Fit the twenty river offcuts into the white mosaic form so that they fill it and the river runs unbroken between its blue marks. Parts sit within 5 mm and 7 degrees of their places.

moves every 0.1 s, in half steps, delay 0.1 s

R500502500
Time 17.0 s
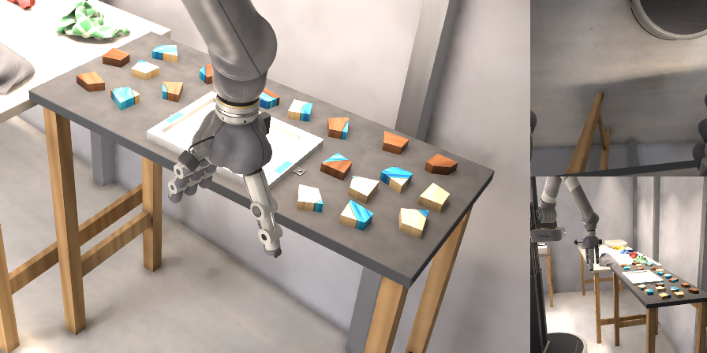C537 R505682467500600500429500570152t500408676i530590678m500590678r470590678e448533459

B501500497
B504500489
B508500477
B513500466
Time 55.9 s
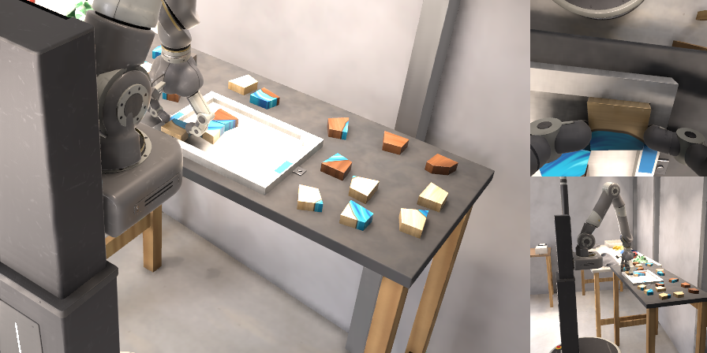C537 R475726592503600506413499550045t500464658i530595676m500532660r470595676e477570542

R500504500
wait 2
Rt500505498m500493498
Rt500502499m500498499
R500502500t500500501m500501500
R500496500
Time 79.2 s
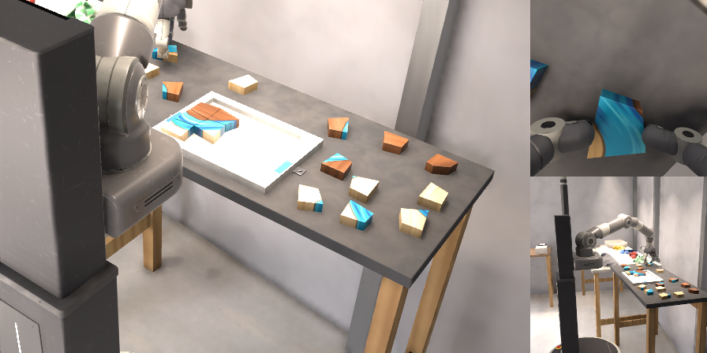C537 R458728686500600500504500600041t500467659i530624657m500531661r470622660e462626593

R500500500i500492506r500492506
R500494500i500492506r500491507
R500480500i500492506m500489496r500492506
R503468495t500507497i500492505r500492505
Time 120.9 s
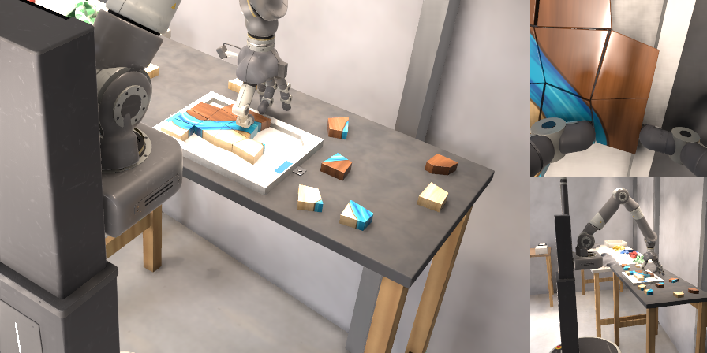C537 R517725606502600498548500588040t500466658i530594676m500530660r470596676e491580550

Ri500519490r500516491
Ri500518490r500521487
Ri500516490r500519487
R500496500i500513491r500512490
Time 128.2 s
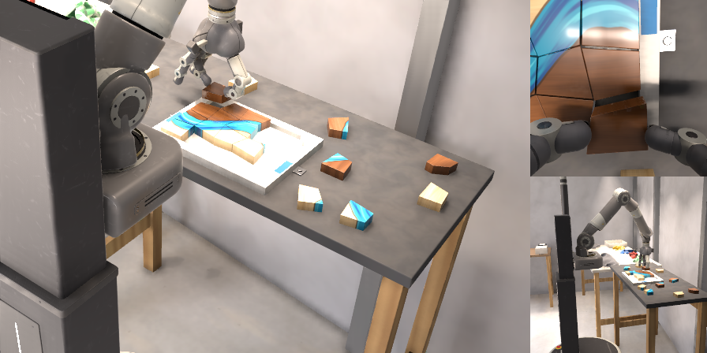C537 R494718622500600500424500565046t500464658i530597676m500533660r470604672e494582551

hold
hold
R499506502498502503500
R499510502496502507500
R502514501
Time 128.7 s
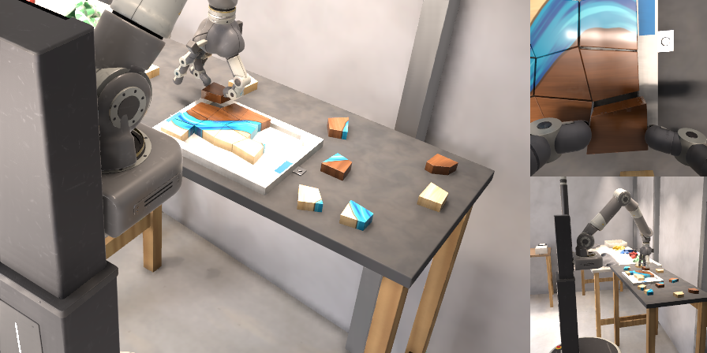C537 R494719622498600499425499566046t500464658i530597676m500533660r470605672e494582551

R501516498
R499516495
R499514490
R501514494
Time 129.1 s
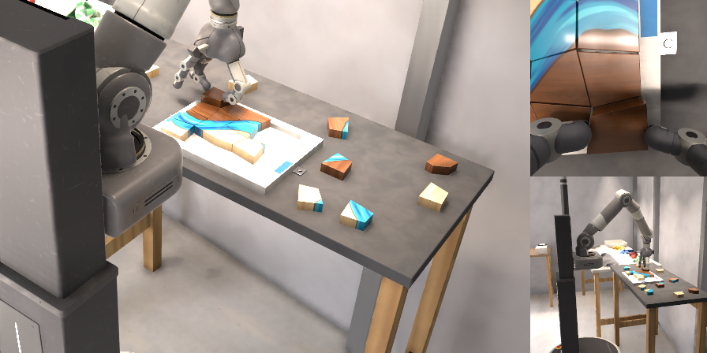C537 R494722622497600498425499566046t500464658i530597676m500533660r470605672e496584552

R501514498
R500514500
R500512500
R500508500
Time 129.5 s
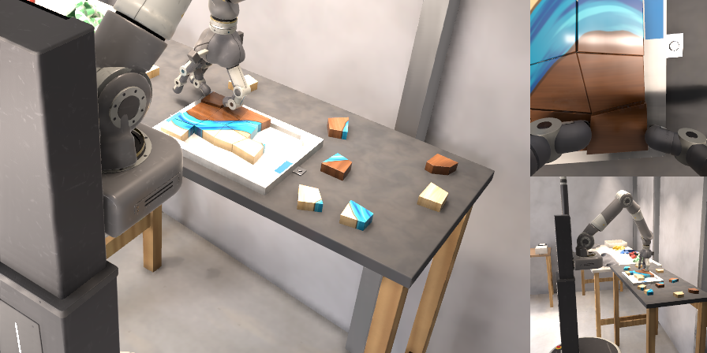C537 R494724621497600498425499566046t500464658i530597676m500533660r470604672e496585553

R499506502
hold
R500502500
hold
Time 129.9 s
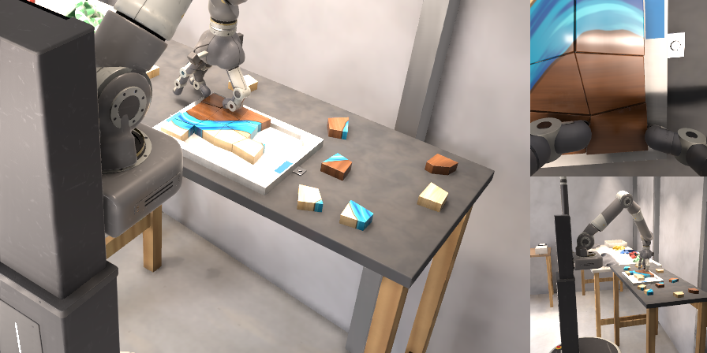C537 R494725621497600498425499566046t500464658i530597676m500533660r470605672e497586554

hold
Rt500503499m500495499
Rt500500501m500499500
R500498500t500500501m500499500
R500492500t500501500m500500499
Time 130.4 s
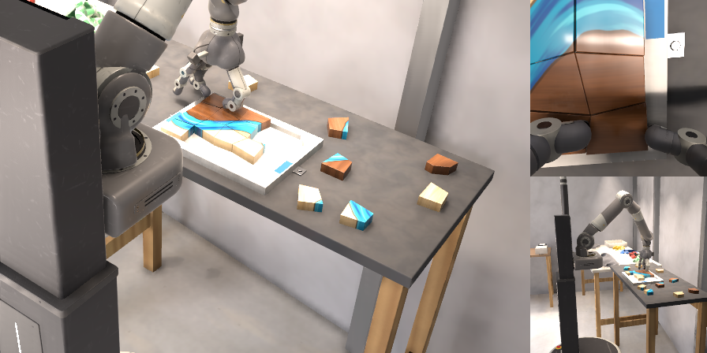C537 R494725621497600498425499566046t500464658i530597676m500533660r470604672e497586554

R497486501500504500500t500500499m500500499
R493480500500508500500t500500499i500512493m500501500r500509494
R476478502500522500500i500517490r500514490
R456480504498542499500i500516490r500514490
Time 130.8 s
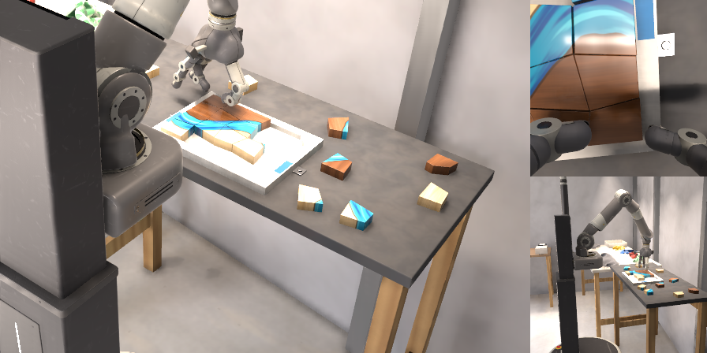C537 R492720621497600499431499572046t500464658i530606671m500533660r470611668e494583552

R436484506499558497500i500515489r500512491
R420492509501570498500i500512491
R418496509501578498500i500509493r500505495
R418500509500580500500i500505496
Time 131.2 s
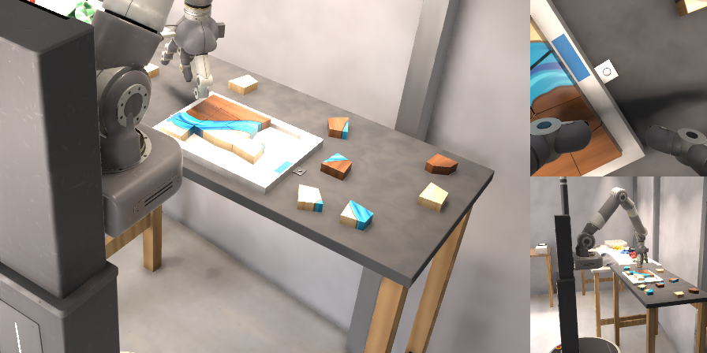C537 R476718623498600500476500597046t500464658i530623659m500534660r470622659e481578555

R416502508500578500500i500502498
R414502507498578499500
R413502509498578499500e442496512
R415504510498578499500i500503497r500501500
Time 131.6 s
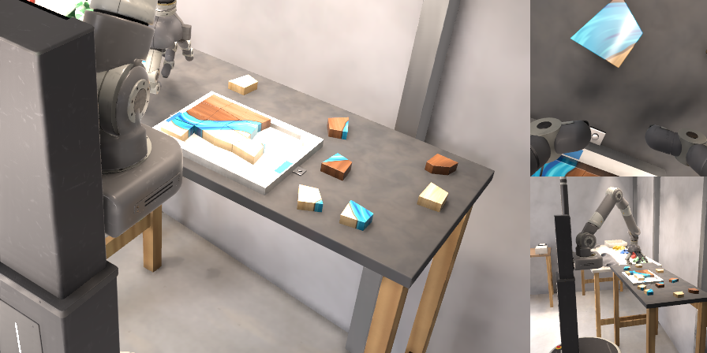C537 R459718625499600500528500596046t500464658i530622659m500534660r470624657e470577557

R420506509500574500500
R430510508501566498500
R449512504500548500500
R470512503500528500500
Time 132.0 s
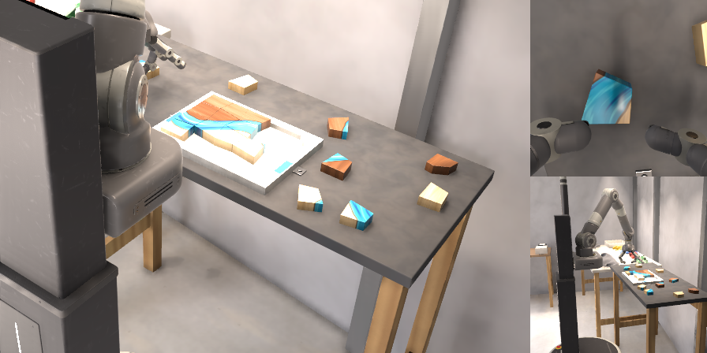C537 R442719627500600500575500566046t500464658i530622659m500534660r470625657e455578561

R489510503500512500500
R496508500
hold
hold
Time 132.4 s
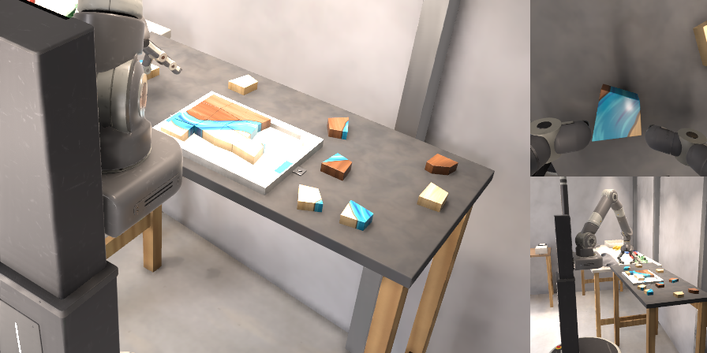C537 R440721627500600500579500561046t500464658i530622659m500534660r470625657e454579562

hold
R502510501
R503520499
R503526499
R500526500
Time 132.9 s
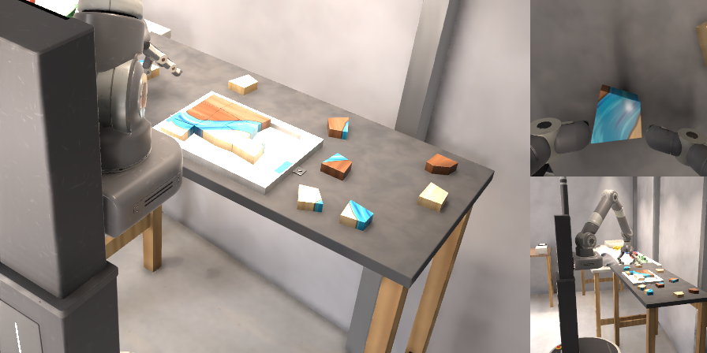C537 R440723627500600500579500562046t500464658i530622659m500534660r470625657e454581564

R500524500
R501520498
R501512498
R500506500t500503500i500503498m500496500
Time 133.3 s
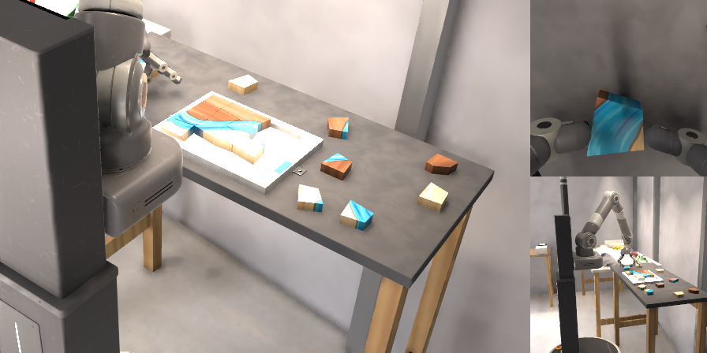C537 R440727627500600500579500562046t500464658i530622659m500534660r470625657e454582566

R500504500t500504500m500495500
Rm500495500
Rt500502500m500499500
Rt500504499i500498502m500495498r500498502
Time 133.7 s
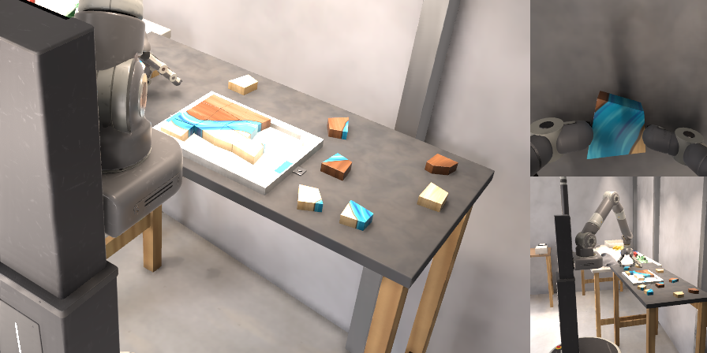C537 R440728627500600500579500562042t500466658i530624657m500531660r470625657e454583566

Rt500506498i500493506m500492497r500494505
Rt500507497m500489495r500492506
R502500501i500492506r500492506
R502494501t500508497i500492506r500492506
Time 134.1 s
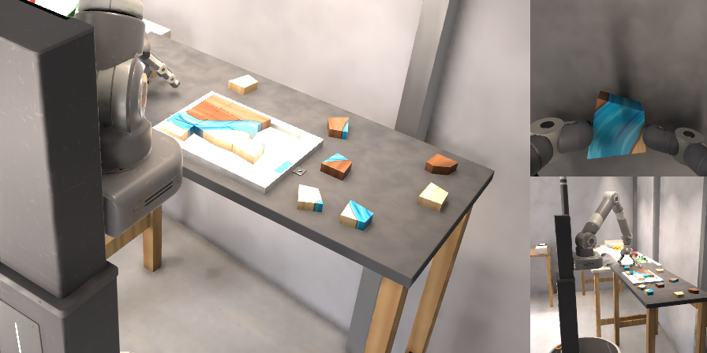C537 R440728627500600500579500562042t500466658i530618662m500531660r470618663e454583566

R500482500500502500500i500492506m500489496r500492505
R502470497500504500500i500492505r500492505
R514460492500516500500i500492505r500492505
R531460486500530500500i500492505r500492505
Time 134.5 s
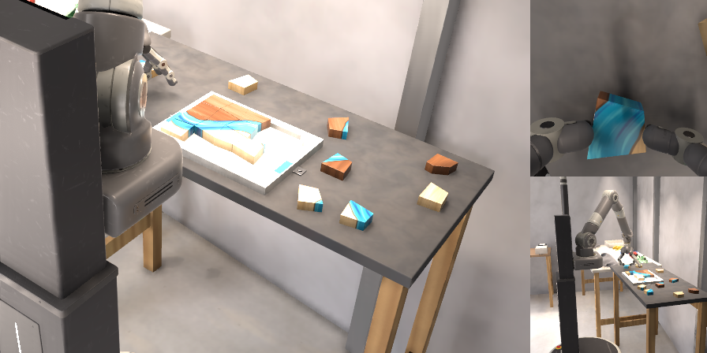C537 R441723627500600500581500559042t500466658i530609669m500531660r470609669e454581564

R552468475500550500500i500492505r500492505
R568478468500566500500i500492504r500491504
R577488464500574500500
R580498463500578500500r500494503
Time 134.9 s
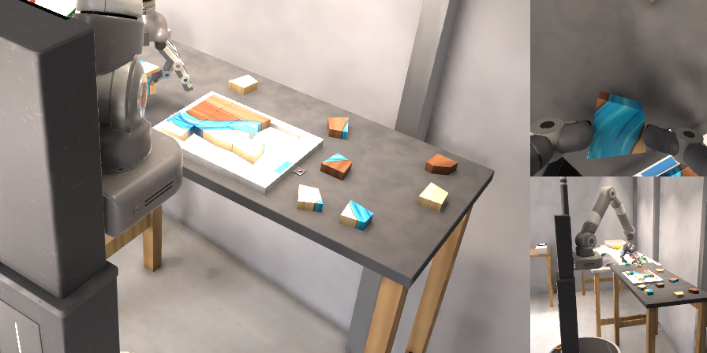C537 R456716620500600501599500514042t500466658i530598675m500531660r470597675e456573554

R581502462498580499500i500496501
R580502463498578499500
R581502462500578500500
R582502463500578500500
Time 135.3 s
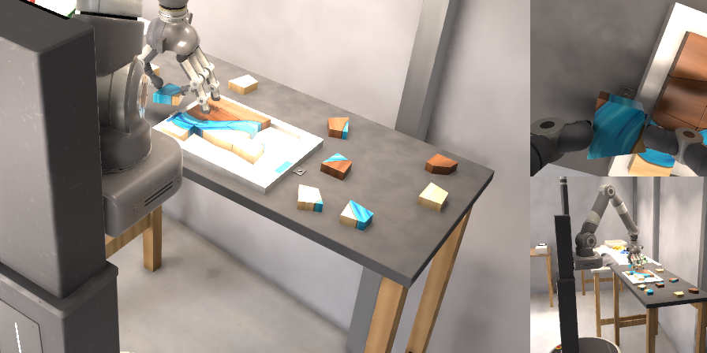C537 R471716613500600500592500461042t500466658i530594676m500531660r470594677e458572551

R582502463498578499500
R580502463499576497500
R578502462499576497500
R581500462500578500500
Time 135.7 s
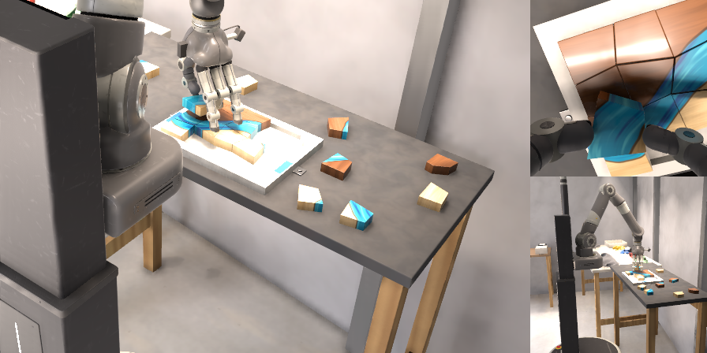C537 R491716603500600500547500411042t500466658i530594676m500531660r470594677e461571549

R582502463500578500500e521500496
R582502463498578499500
R581502462498578499500
R577504464499576497500
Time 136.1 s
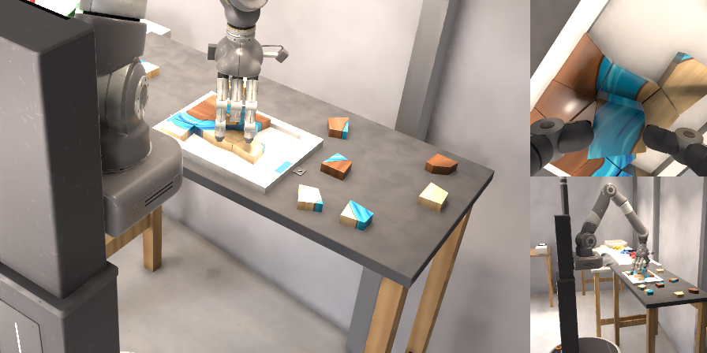C537 R507716596500600500495500400042t500466658i530594676m500531660r470594677e464571549

R570508467499568497500
R560510473500558500500
R539512481500538500500
R519510491499518497500
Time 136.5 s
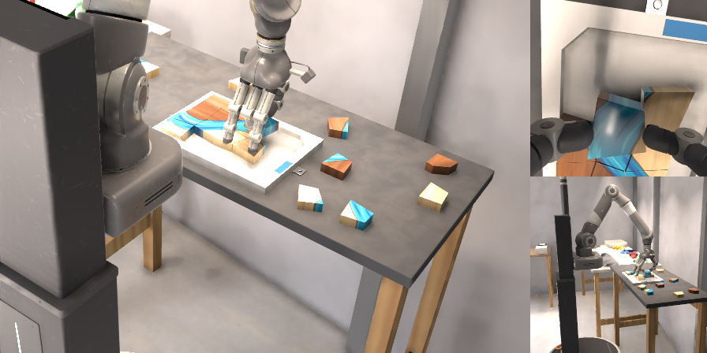C537 R522717589500600500446500416042t500466658i530594676m500531660r470594677e469574553

R506506497499506497500
R500506500
R501504498
hold
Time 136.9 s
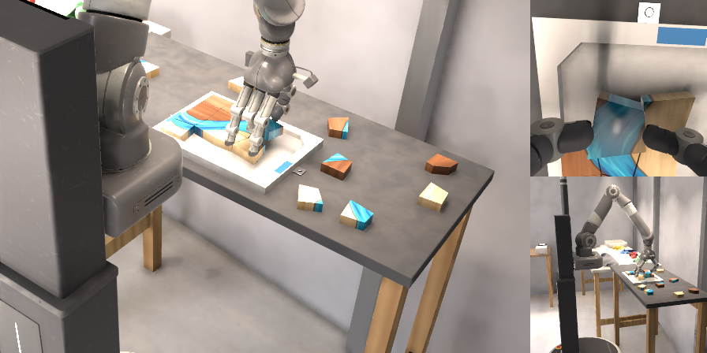C537 R523718589501600499444500417042t500466658i530594676m500531660r470594677e469575554

hold
R499502502
R499502502502500501500
hold
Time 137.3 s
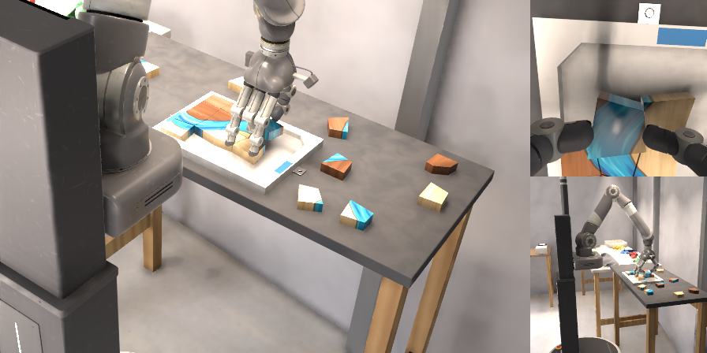C537 R523718589501600500444500417042t500466658i530594676m500531660r470594677e469575554

R500504500500500500500
R496508502498500496500
R496512502
R497514501
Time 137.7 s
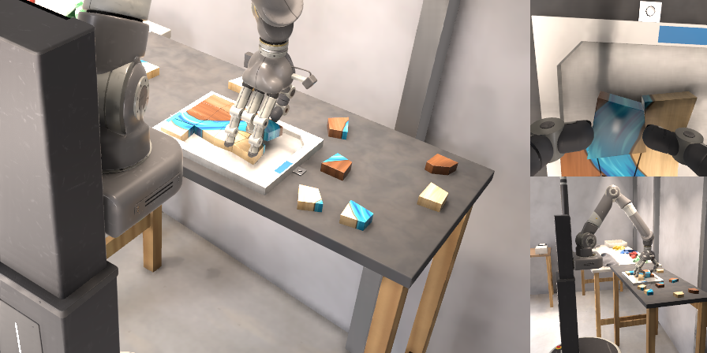C537 R523719589502600499444500417042t500466658i530594676m500531660r470594677e468575555

R498516499
R497514498
R497514498
R498514499
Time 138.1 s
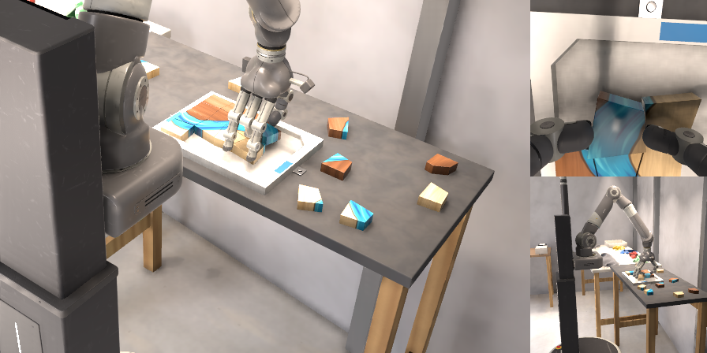C537 R522722589502600499444500417042t500466658i530594676m500531660r470594677e469577557

R498514499
R498512499
R498510499
R500508500
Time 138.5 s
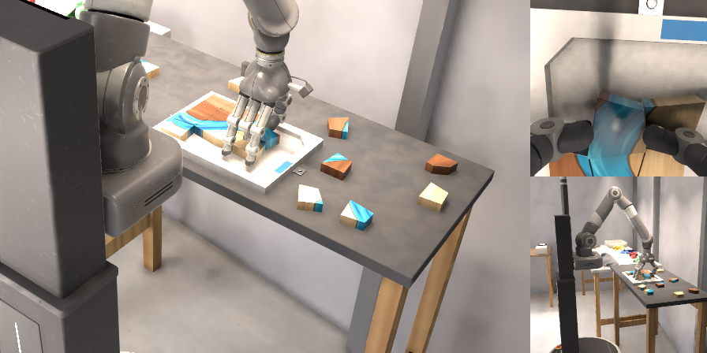C537 R522725589502600499444500417042t500466658i530594676m500531660r470594677e470578558

R500506500
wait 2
Rt500504499m500494498
Rt500500499m500499500
Rt500498500m500502500
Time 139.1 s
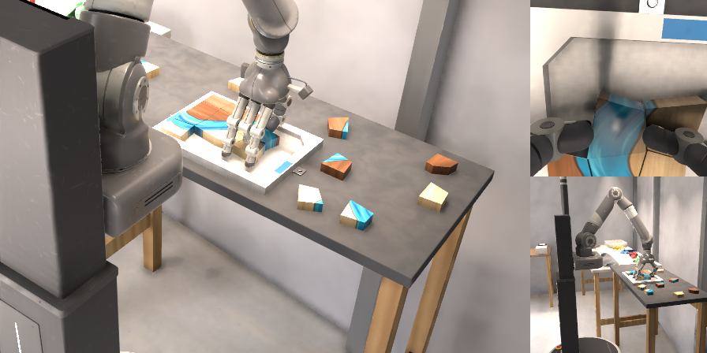C537 R522725589502600499444500417042t500466659i530594676m500531660r470594677e470578558

Rt500497500m500503500
Rt500497500m500504500
Ri500502499r500502499
R500500500i500504498r500504498
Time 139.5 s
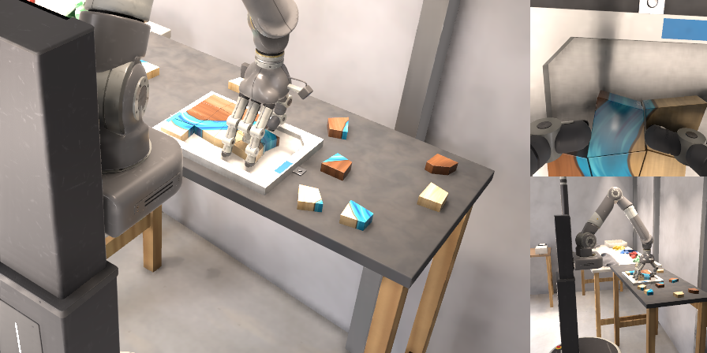C537 R522725589502600499444500417047t500464658i530594676m500534660r470594677e470578558

R500494500
R499486502i500511495r500511494
R494480506i500518490m500499500r500518489
R479478520i500516490r500519488
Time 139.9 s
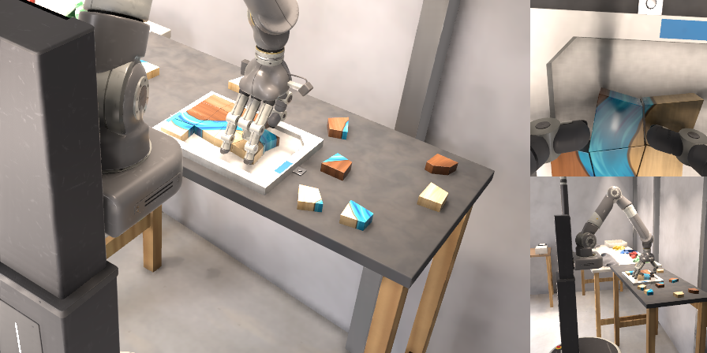C537 R521722589502600499444501417049t500463658i530606671m500535660r470605671e468576557

R459478538t500501500i500515490r500517488
R443484557500498500500i500511492
R430492568i500508494r500507494e462500505
R425498572500498500500i500505496
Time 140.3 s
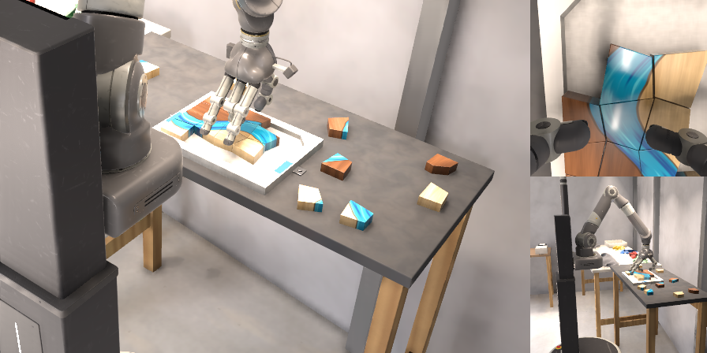C537 R512718599502600499445501417048t500463658i530621660m500534660r470621660e462575557

R425500572r500503498
R427502573501496503500e452516523
R424504574501496503500e434524529
R424502574e427528529
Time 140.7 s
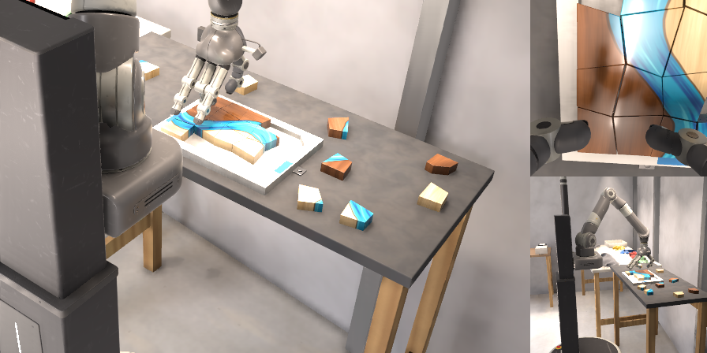C537 R493718617501600499446500416047t500464658i530625657m500534660r470625657e448580563

R422502573502498501500e427532525
R424502574502496501500e428536523
R424502574e434538521
R424502574502498501500e439540520
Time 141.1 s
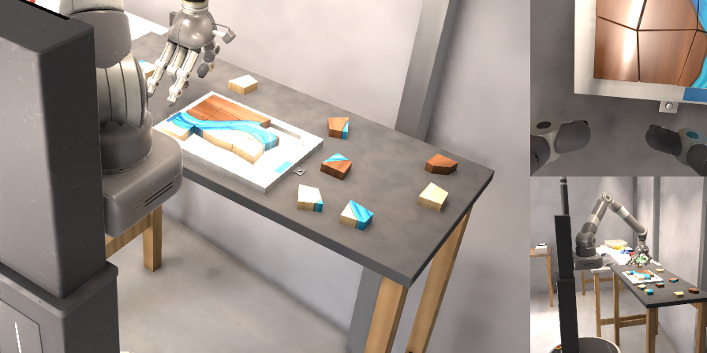C537 R476718633501600499448500415047t500464658i530624657m500534660r470625657e432588569

R425504572502496501500e444542520
R427504573e445548519
R426504575502498501500e449550519
R430506568502498501500e464546518
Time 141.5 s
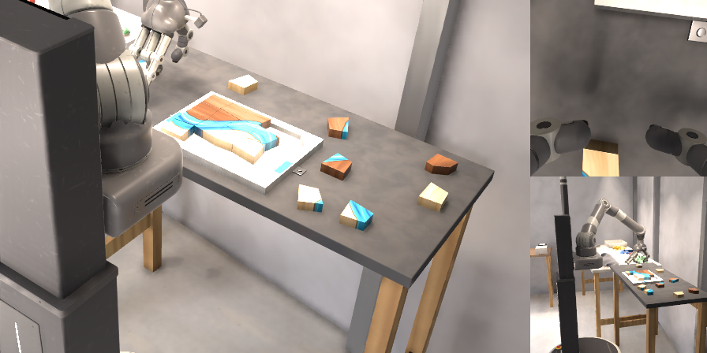C537 R461718647501600499449500414047t500464658i530624657m500534660r470625657e423597573

R438510558502498501500e467546517
R454512543502498501500e471542513
R473512526e484524507
R491512511
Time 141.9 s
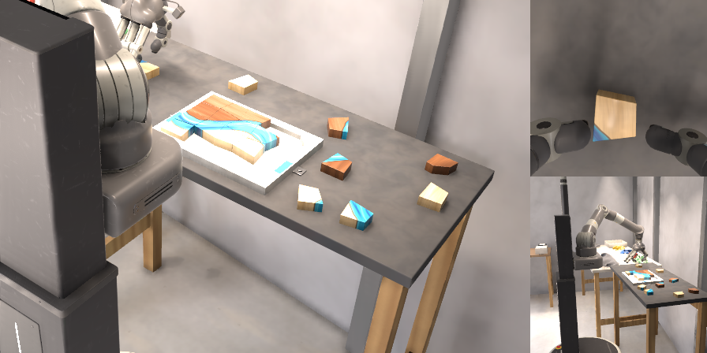C537 R448720659500600499451500413047t500464658i530624657m500534660r470625657e415608577

hold
R503504499
hold
R500502500
hold
